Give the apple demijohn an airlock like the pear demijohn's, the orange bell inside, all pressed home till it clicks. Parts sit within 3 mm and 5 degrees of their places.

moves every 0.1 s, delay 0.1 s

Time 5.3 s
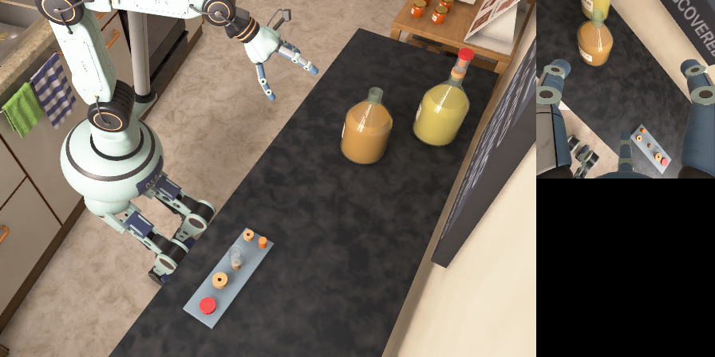C553 R514695483568573493487502401142t500418647i571541647m429541647e385644489

hold
R500498500
R500493500e500494501
R500487500e499487501
R500483500e499482502
R500478500e500480502
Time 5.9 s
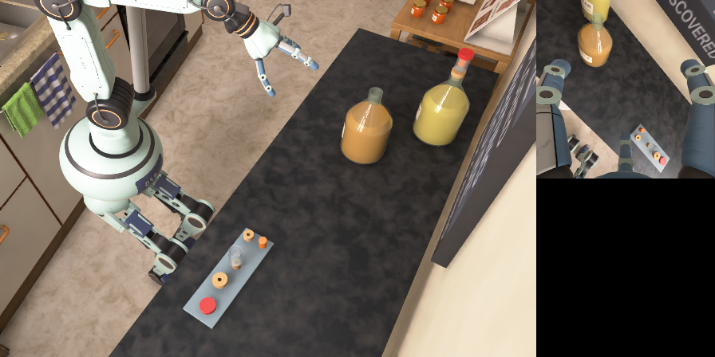C553 R514690483569572493487502401142t500418647i571541647m429541647e384639490

R500475500e500479501
R500476500e500480501
R500478500e500480501
R501479500e500480501
R501479500e500480501
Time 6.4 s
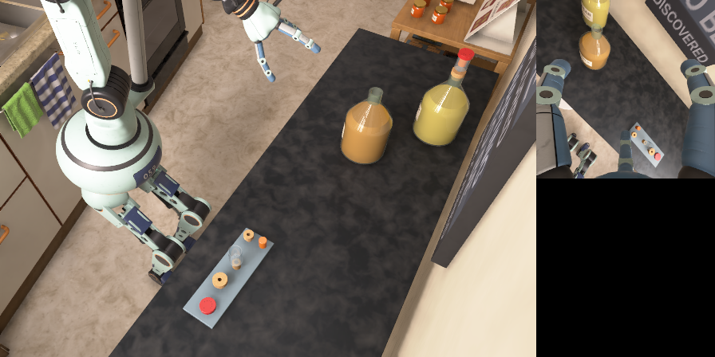C553 R514677483569572493487502401142t500418647i571541647m429541647e384628490

R500479500e500480501
R500478500e499480501
R500480500e500480501
R501480500e500479501
R501478500500500499500e500478501
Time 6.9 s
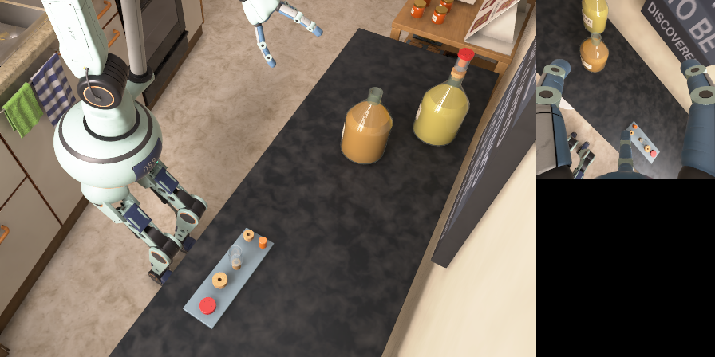C553 R515665483569572493487502401142t500418647i571541647m429541647e385617491

R500479499e499477501
R500479499e500477501
R500480500e501477501
R500481500e501477501
R500485500e501477501
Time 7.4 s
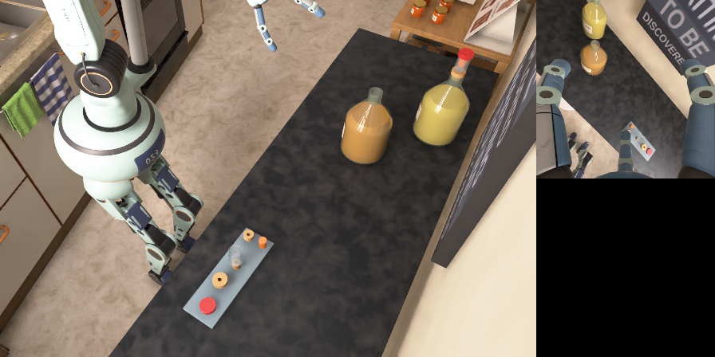C553 R515653483569572493487502401142t500418647i571541647m429541647e384605491

R500493500500500501500e501482501
Re501491501
hold
R497500501
hold
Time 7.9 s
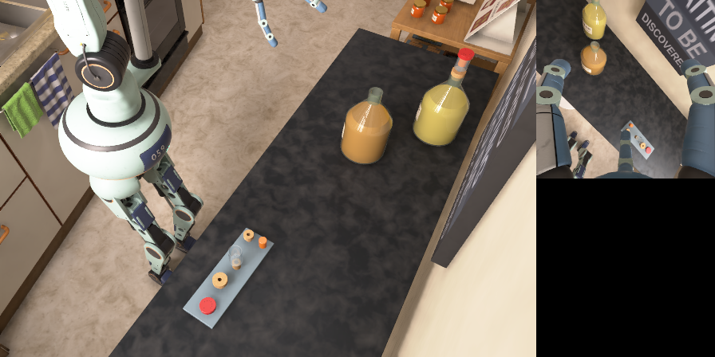C553 R514652483569572493487502401142t500418647i571541647m429541647e385600492

hold
hold
B507502500
B521505500
R503500500 B536509500
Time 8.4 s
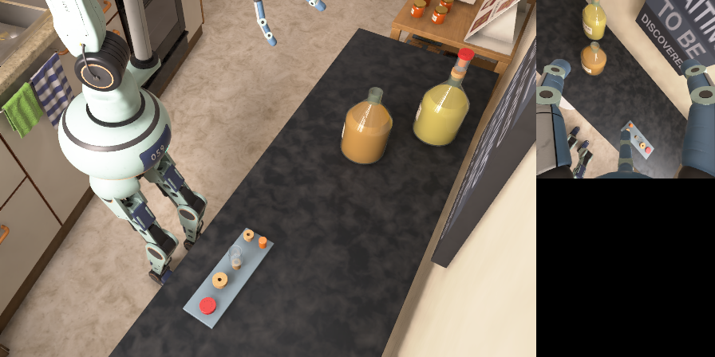C553 R516651483569572493487502401142t500418647i571541647m429541647e388600491

B545512500
B547513500
B541512500
B530508500
B513503500
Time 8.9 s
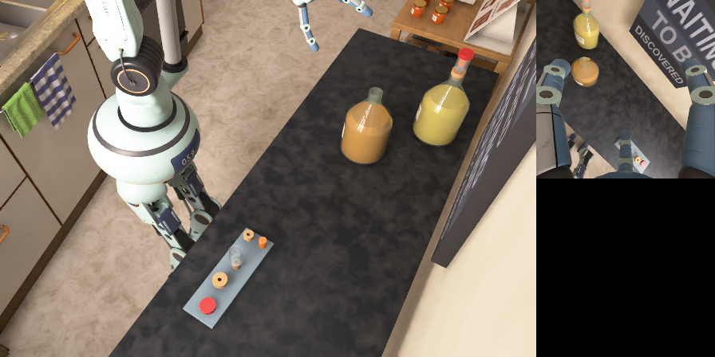C553 R542653478568573493487502401142t500418647i571541647m429541647e411600486

hold
hold
hold
hold
hold
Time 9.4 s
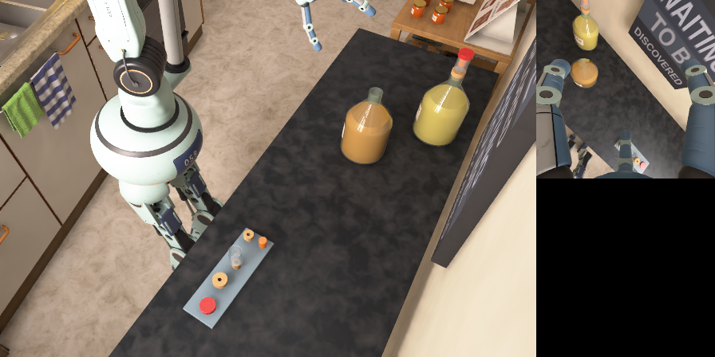C553 R541652478569572493487502401142t500418647i571541647m429541647e411600486

hold
hold
hold
hold
R500508493500499502500t500504500i496498500m504498500
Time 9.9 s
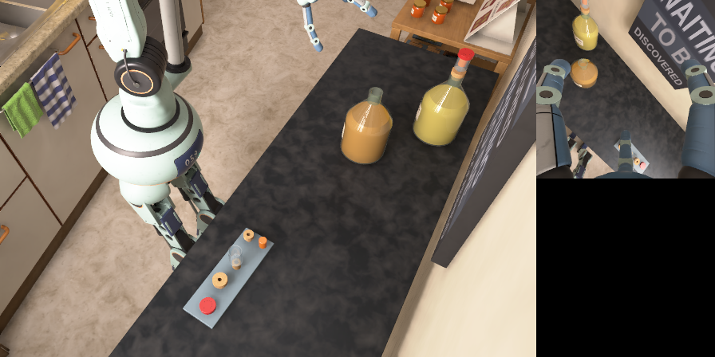C553 R541652478569572493487502401142t500418647i571541647m429541647e411600486

R499516486500498504500t500512500i490494500m510494500
R497525477500498507500t500512500i490494500m510494500
R494532469499498509500t500509499i491495499m509495499
R492536465499497509500t500506500i491495500m509495500
R489537463499497509500t500505500i490495500m510495500
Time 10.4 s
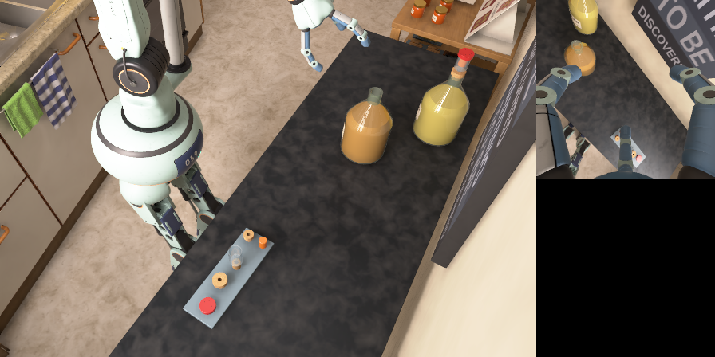C553 R538666465559580495492500400116t500433647i557533647m443533647e418600487

R486536464500497509500t500506500i490494500m510494500
R484536464500497509500t500507500i490494500m510494500
R482536464499497509500t500508500i490494500m510494500
R480535465499498509500t500508500i490494500m510494500
R478534466499498508500t500508500i490494500m510494500
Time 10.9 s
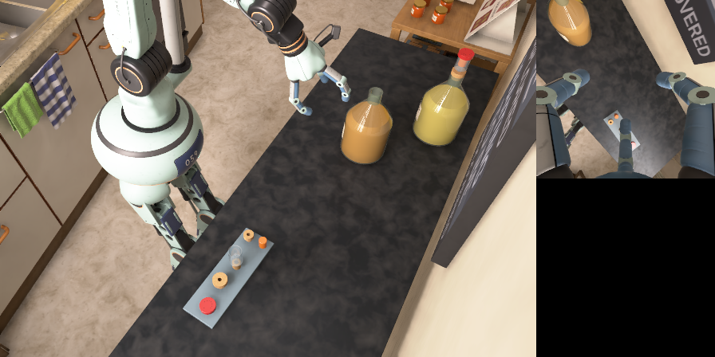C553 R529686445546589498498500400085t500444647i542524647m459524647e427601484

R477534466499498508500t500508500i490494500m510494500
R475534467499498508500t500508500i495497500m505497500
R474534467499498508500t500511500i495497500m505497500
R473533469499498508500t500512500i496498500m504498500
R471533469499498508500t500505500i498499500m502499500
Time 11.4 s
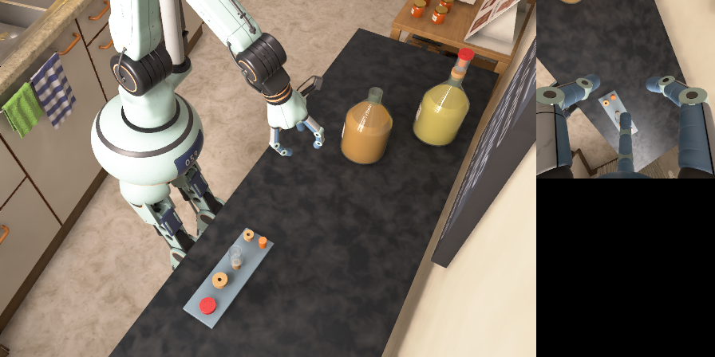C553 R515705428533594500502499400060t500459647i532518647m468518647e436603476

R471532470499498507500t500508498i487493496m513493496
R471533471499498507500t500504500i499499500m501499500
R470533472499498507500t500508498i492495497m508495497
R469533472499498508500t500501501i505503502m495503502
R468532473499498507500i504503501m496503501
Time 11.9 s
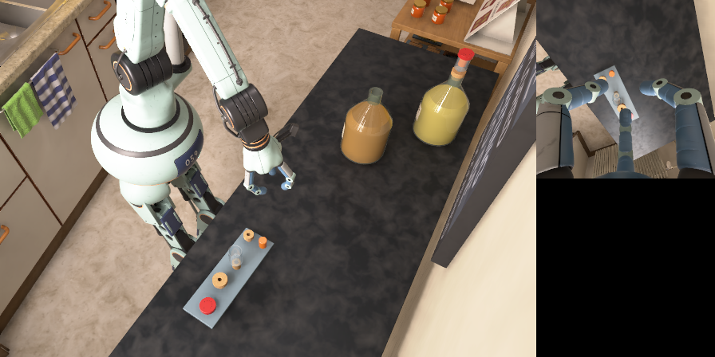C553 R498723412521598501507499400043t500468646i524514645m476514645e442607464

R467533473499498507500
R467534474499498507500t500499500
R468534474499498507500
R468534475499498506500i501500500m499500500
R467536475499498506500
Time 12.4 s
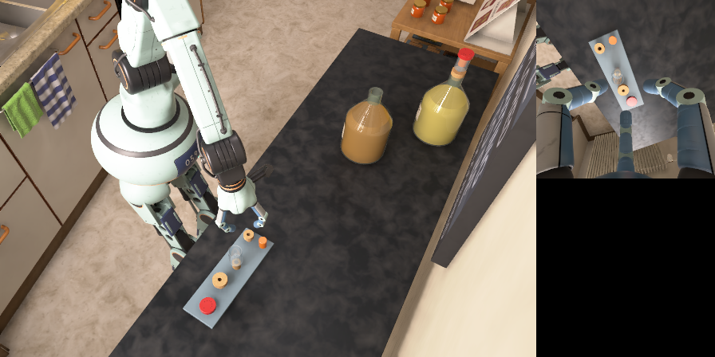C553 R480741398509600501511500401052t500466646i529517646m471517646e446614448

R469536477499498506500
R472538478499498506500
R476540481499499505500
R482539485499499503500
R490532492
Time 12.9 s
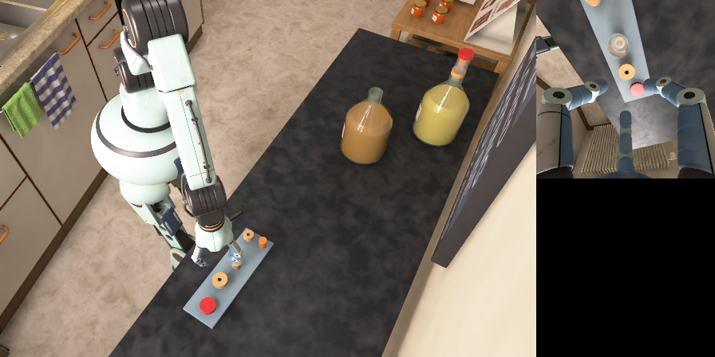C553 R466762387501600501514501401053t500466646i530517646m470517646e448626431

R496523497499500501500
R500511500
R500504501
hold
R500500500
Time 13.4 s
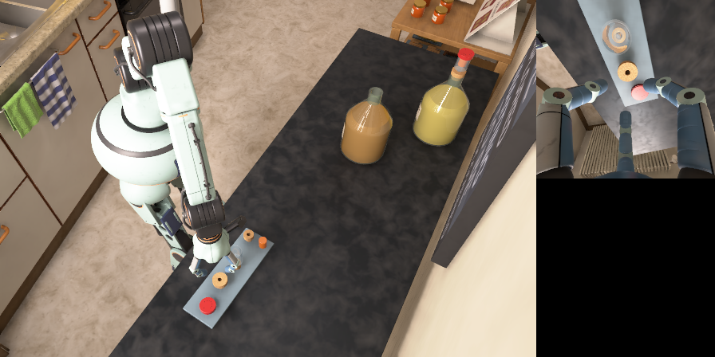C553 R465769386500600500514500401053t500466646i530517646m470517646e449630427

hold
R501505499
R502512499
R502519498
R502522498
R501526499
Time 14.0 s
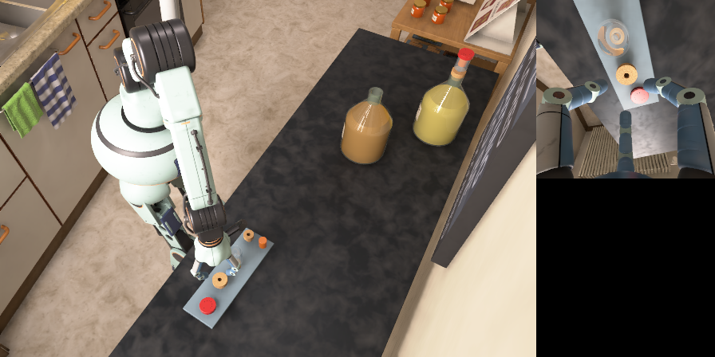C553 R465775386500600500514500401053t500466646i530517646m470517646e452636423

R501528500
R501527500
R500523500
R500517500
R500512500
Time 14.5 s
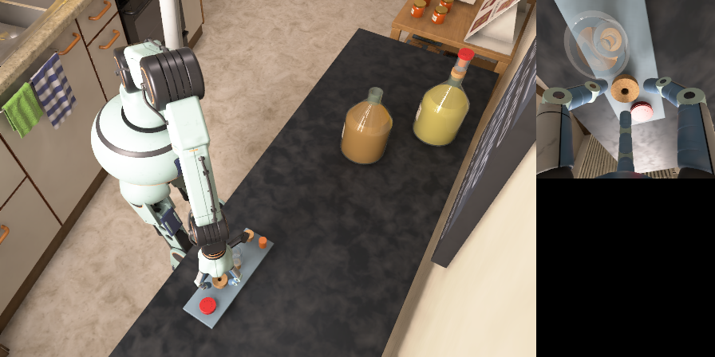C553 R466788385500600500514500401053t500466646i530517646m470517646e454646417

R500507500
hold
hold
hold
Rt500512500i490494500m510494500
hold
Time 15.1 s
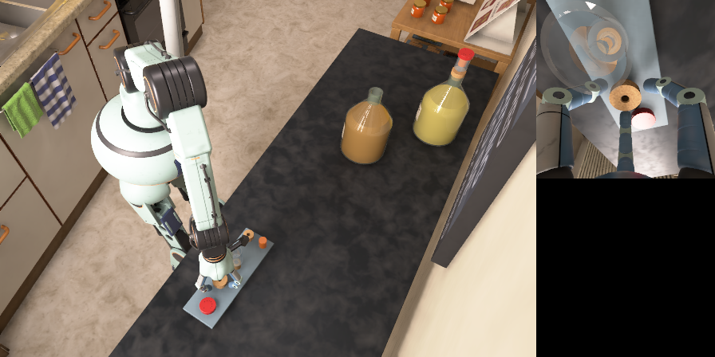C553 R466791385500600500514500401052t500466646i530517646m470517647e455647416

Rt500505500i496498500m504498500
Rt500508497i488493495m512493495
Rt500520490i474485485m526485485
Rt500529484i465480475m535480475
Rm535481476
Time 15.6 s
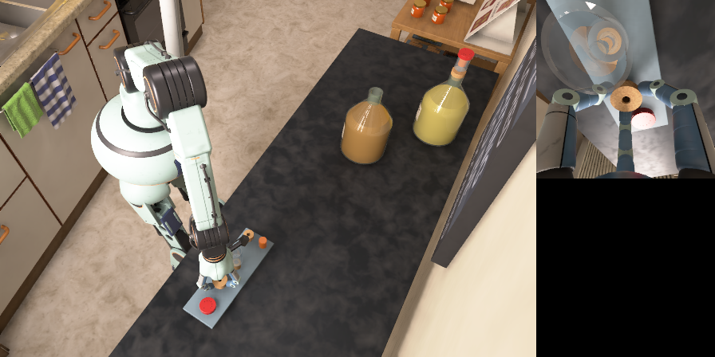C553 R466791385500600500514500401035t500475646i522513646m477512646e455647416

Rt500528484i465479475m536480475
Rt500529484i465478475m537480474
Ri465478474m537480473
hold
R500494500
R500485500
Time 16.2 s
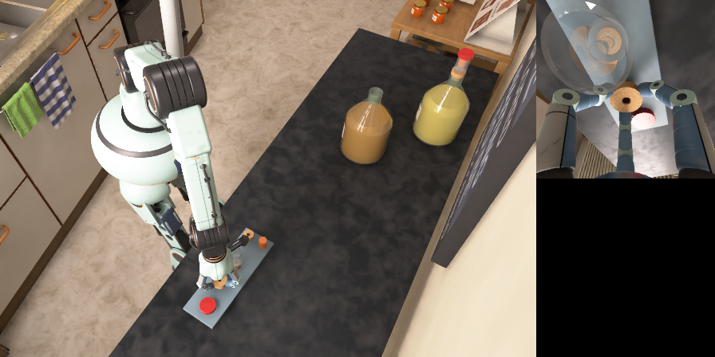C553 R466790385500600500514500401034t500476645i521513645m477512646e455646417

R501472501
R502460503499500499500
R504452505498500498500
R506449508496500498500
R510449512495500497500
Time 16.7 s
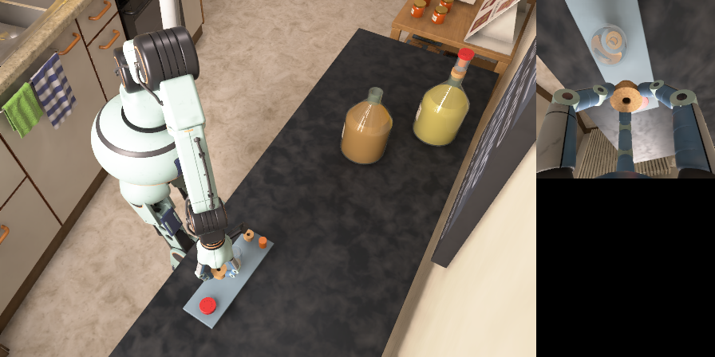C553 R467771387502600497514497401034t500476645i521513645m477512646e450629429

R513450516494500496500
R517454520493500495500
R520457524492500494500
R524460528493500493500
R526464530494500492500
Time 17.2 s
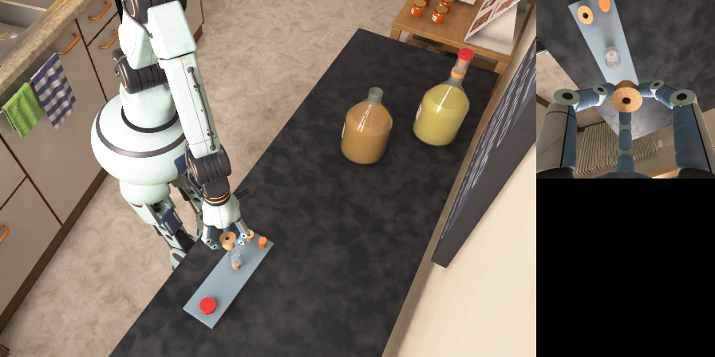C553 R476745397511598483513482403034t500476645i521513645m477512646e444611454

R528468532494499491500
R530472535496499491500i466477474m538481473
R532476536498499492500
R534479537500499493500
R534482538502499494500
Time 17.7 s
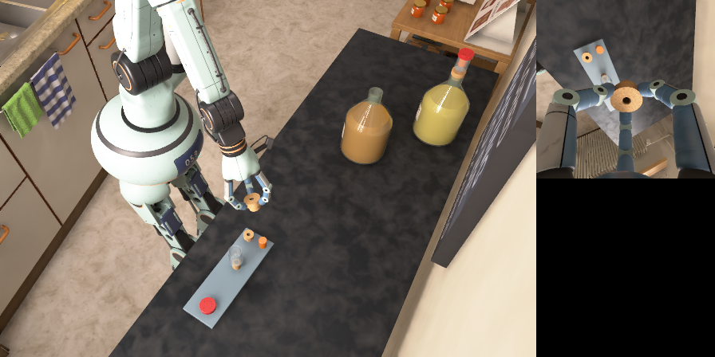C553 R492729415526593475511471405034t500476645i522512645m478513646e437604472

R535485539504499495500
R536488539505499496500
R537489539505499497500
R537491539505498497500
R536493540505498497500
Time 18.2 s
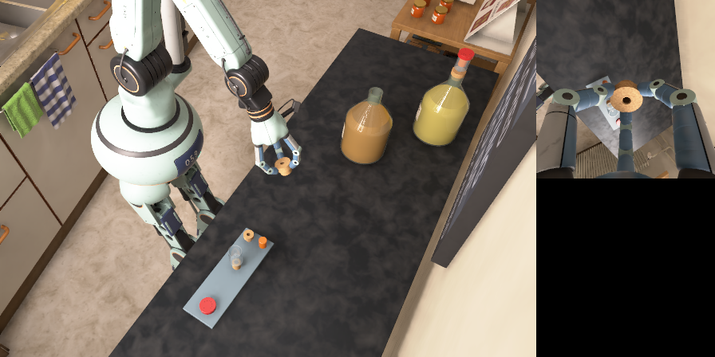C553 R511722436533593481510476403034t500476645i522512645m478513646e437603479

R538495541505499498500
R537496540506499500500
R538498540507499501500
R538499540506499503500
R538500540506499506500
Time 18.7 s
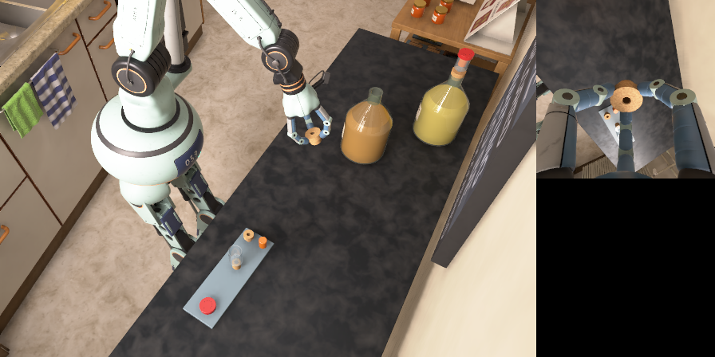C553 R531719458533594490511485402034t500476645i522512645m478513646e447605480

R539500541506499508500
R538501539505499509500
R538502539504499510500i464479475m536479474
R537503540504500510500
R538504541503500510500
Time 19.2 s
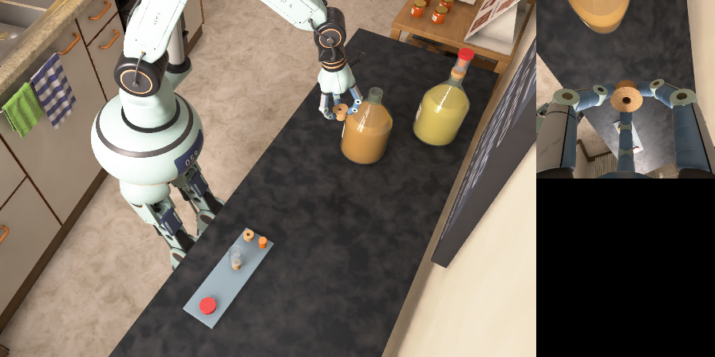C553 R551720480517599498514496401034t500476645i522513645m478513646e468615484

R537504539502500509500
R537505540501500507500
R536505539501500506500
R534504537500500504500
R529504531500500502500
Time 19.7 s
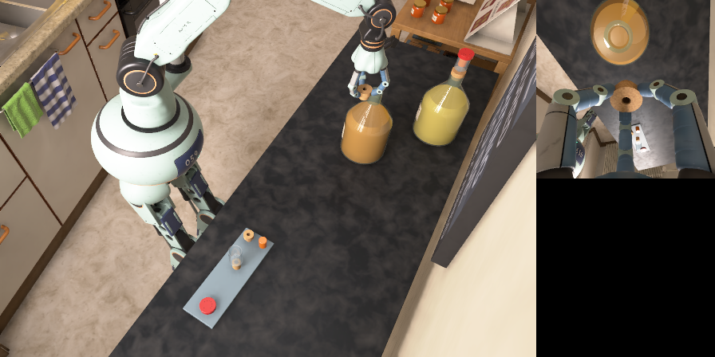C553 R570722501501600500514500401034t500476645i522513645m478512646e489633494

R520503522
R511501513
R505500506
hold
R500500499
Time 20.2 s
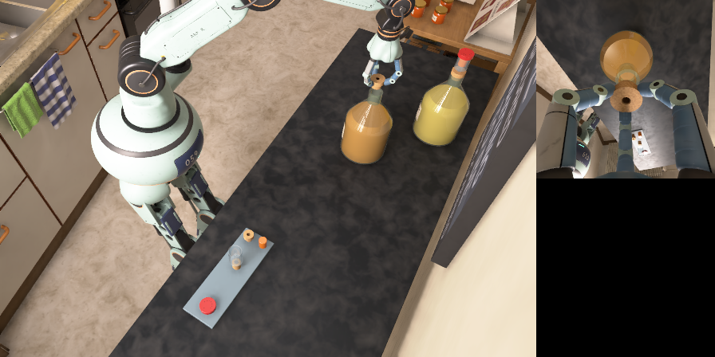C553 R578723510500600500514500401034t500476645i522513645m478512646e494640497

hold
hold
hold
R501502500
R501505500
R501506500i465478475m537480473
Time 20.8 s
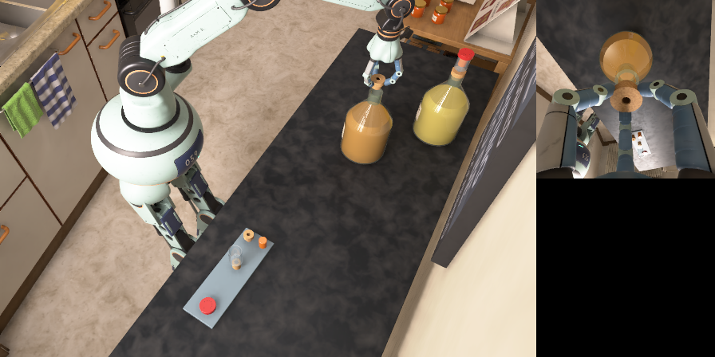C553 R578724510500600500514500401034t500476645i522513645m478512646e494640497

R501506500
R502506500
R502506500
R501505500
R500505500
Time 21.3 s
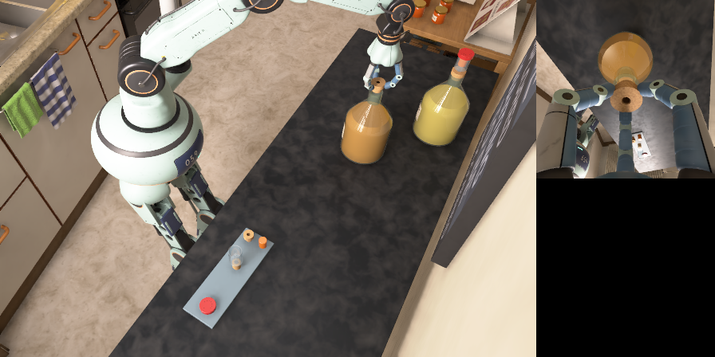C553 R578727510500600500514500401034t500476645i522513645m478513646e495642497

R500505500
R500506500
R500506500
R500506500
R500506500
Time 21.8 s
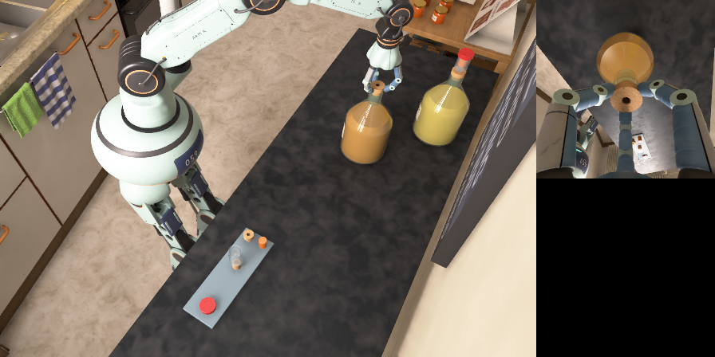C553 R578730510500600500514500401034t500476645i522513645m478513646e496643497

R500506500
R500506500
R500506500
R500505500
R500507500
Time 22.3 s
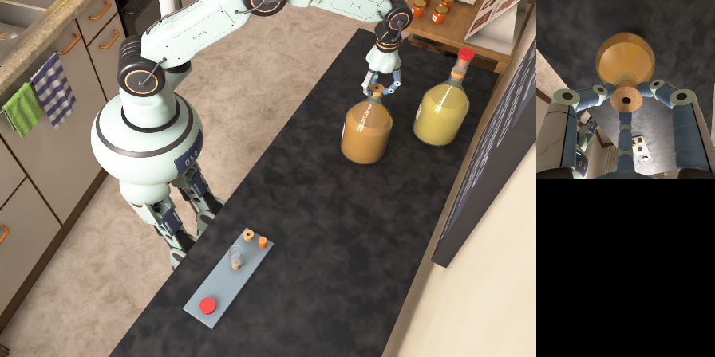C553 R578732510500600500514500401034t500476645i522513645m478512645e496643497

R500510500
R501512500
R501514500i464479474m536479475
R502501500500500500500
R501501500
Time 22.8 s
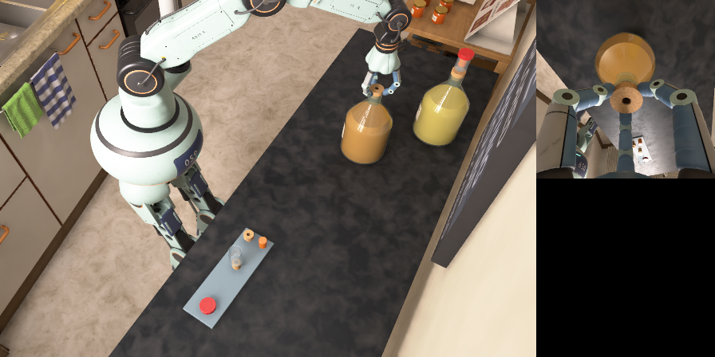C553 R578733510501600500514500401034t500476645i522513645m478512645e496644497

hold
R501502500500500500500
hold
hold
hold
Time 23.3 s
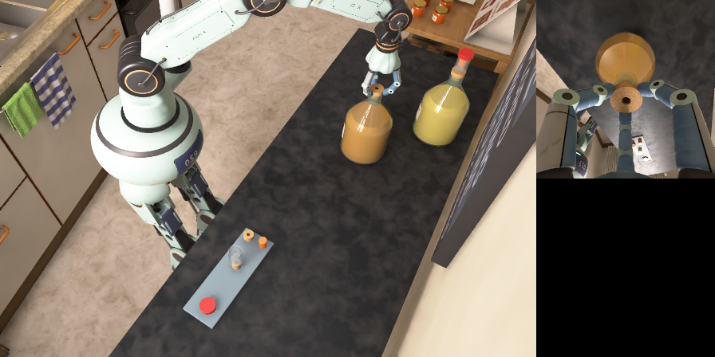C553 R578732510500600500514500401034t500476645i522513645m478512645e496644497

R500500500
R500498500
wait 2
R501498500500500500500t500515493i480488490m521488490
Rt500500499i499500500m501500500
R500499500t500498500i502501500m499501500
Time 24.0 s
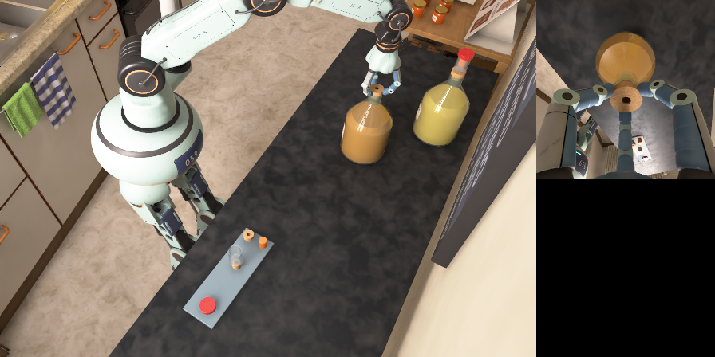C553 R578732510500600500514500401035t500475645i522513646m477512646e496644497

Rt500497500i503502500m497502500
Rt500494500i506503500m495504500
R500500500t500492501i506503500m494504500
Rt500494501m496503500
hold
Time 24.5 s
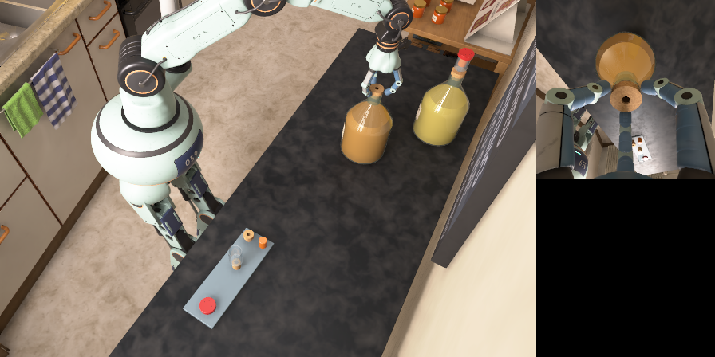C553 R579732510500600500514500401051t500467646i529517646m471517646e496643497

R500495500
R500486500
R494480494t500502500i498499500m502499500
R485481484t500509498i490494497m510494497
R475485473500500498500t500504499i496498499m504498499
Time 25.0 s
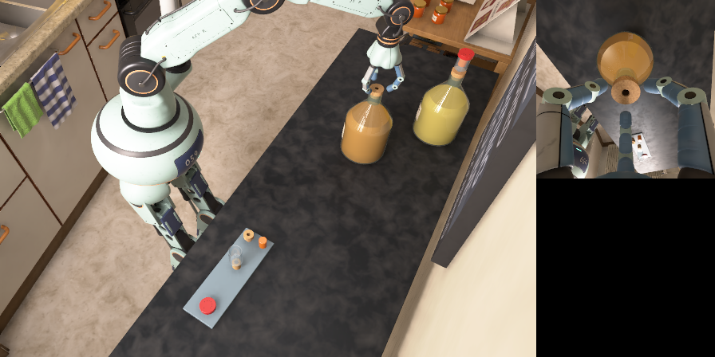C553 R577726508500600500514500401051t500467646i529517646m471517646e493638495

R467493465500500496500t500510497i489494496m511493496
R463500461500500494500t500496501i504502502m496502502
R463504460500500492500
R464506461499500491500
R463507461498500491500i503502501
